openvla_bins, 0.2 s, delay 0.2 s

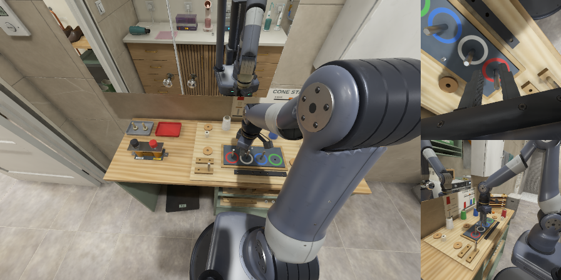R 149 48 696, 0 60 80, -53 68 -50, 26. Base. Camera 718, 0 -60 -80

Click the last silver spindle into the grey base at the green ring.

94 135 123 128 120 118 60 128 128 128
